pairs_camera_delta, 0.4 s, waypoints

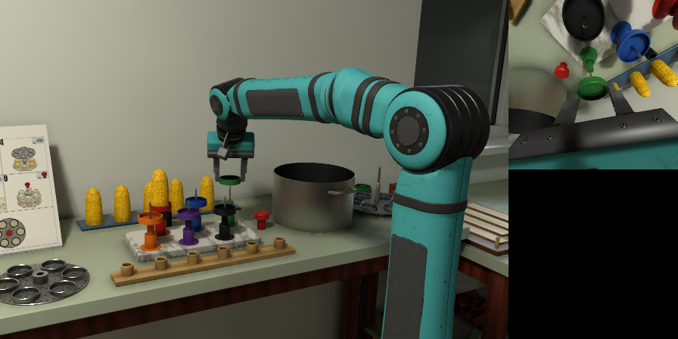R -61 16 1389, -5 78 63, -100 -1 -6, 52. Camera 505, 3 -97 -24

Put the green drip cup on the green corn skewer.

position x=-1 y=+39 z=+10 grip=-6
